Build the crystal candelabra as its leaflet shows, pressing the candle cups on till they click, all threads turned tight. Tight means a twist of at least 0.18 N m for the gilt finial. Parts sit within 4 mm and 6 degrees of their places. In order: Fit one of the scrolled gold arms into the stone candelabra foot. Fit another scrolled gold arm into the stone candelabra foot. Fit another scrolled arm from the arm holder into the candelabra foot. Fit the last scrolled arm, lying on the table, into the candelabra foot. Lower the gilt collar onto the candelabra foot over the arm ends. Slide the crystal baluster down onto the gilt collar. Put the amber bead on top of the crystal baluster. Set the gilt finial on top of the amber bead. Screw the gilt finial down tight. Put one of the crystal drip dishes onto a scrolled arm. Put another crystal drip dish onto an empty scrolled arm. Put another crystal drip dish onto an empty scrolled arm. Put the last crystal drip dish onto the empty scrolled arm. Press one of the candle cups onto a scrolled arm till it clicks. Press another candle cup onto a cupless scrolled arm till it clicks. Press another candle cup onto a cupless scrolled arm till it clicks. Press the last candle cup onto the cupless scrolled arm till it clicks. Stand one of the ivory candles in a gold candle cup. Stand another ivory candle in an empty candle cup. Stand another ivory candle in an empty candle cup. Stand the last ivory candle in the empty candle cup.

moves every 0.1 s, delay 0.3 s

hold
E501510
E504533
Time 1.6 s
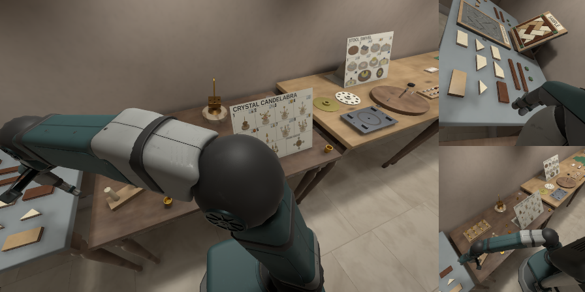C549 R391604305500600499405500533096t515488623i521606624m504606625e503541272 E498549

E507560
E509576
E508569
E505545
hold
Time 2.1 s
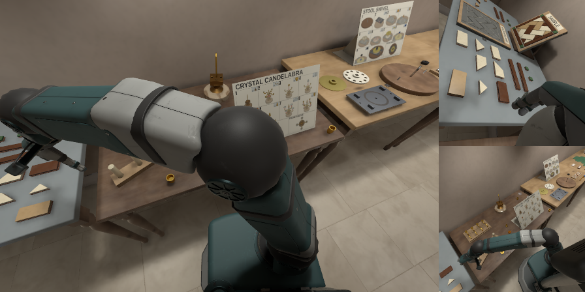C558 R393601310500600499406500534096t515488623i521606624m504606625e504538274 E499557

hold
hold
hold
hold
hold
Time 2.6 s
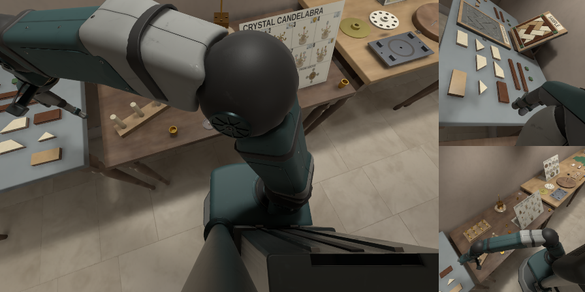C569 R395598315500600499407500537096t515488623i521606624m504606625e505535278 E500569

hold
R500497500
R500494500e500494500
R500490500e500489500
R500487500e500485500
R501484500e500483500
R501481500e500480500
R500477500e500479500
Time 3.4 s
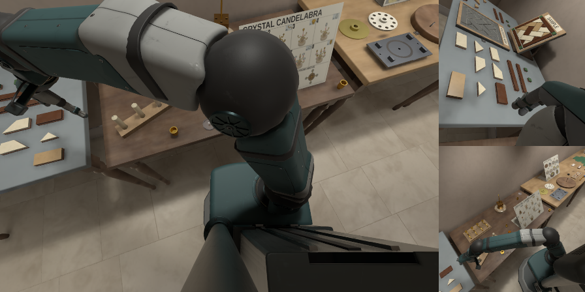C569 R395598315500600499407500537096t515488623i521606624m504606625e505535278 E500569

R500474500e500478500
R500473500e501478500
R500476500e500478500
R500478500e500478500
R500479500e500478500
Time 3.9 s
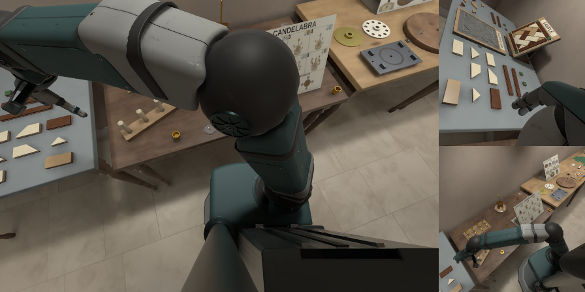C569 R395597315500600499407500537096t515488623i521606624m504606625e505536278 E500569

R501478500e500479500
R501479500e500480500
R500480500e500480500
R500479500e500479500
R500480500e500479500
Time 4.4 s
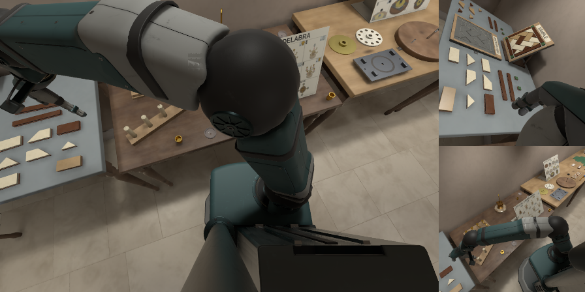C569 R395596315500600499407500537096t515488623i521606624m504606625e505536278 E500569

R500479500e500479500
R500479500e500479500
R500479500e500479500
R501479500e500479500
R501479500e500479500
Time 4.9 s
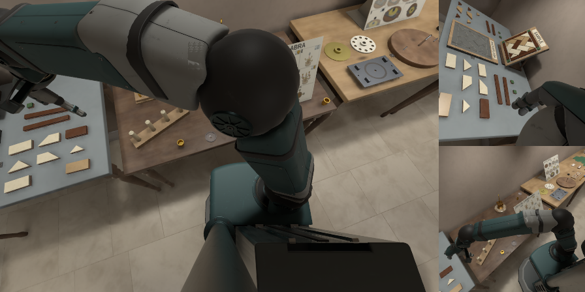C569 R395596315500600499407500537096t515488623i521606624m504606625e505535278 E500569

R500480500e500479500
R500478500e500479500
R500479500e500479500
R500480500e500479500
R500479500e500479500
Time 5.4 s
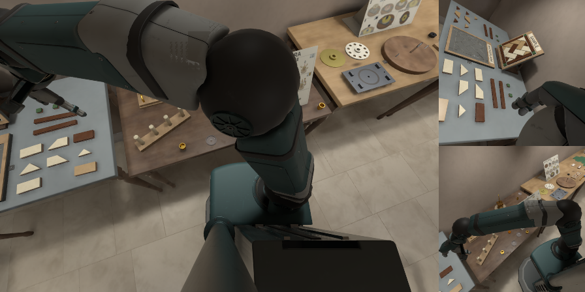C569 R395596315500600499407500537096t515488623i521606624m504606625e505536278 E500569

R500479500e500479500
R501479500e500479500
R501479500e500479500
R500478500e500479500
R500479500e500479500
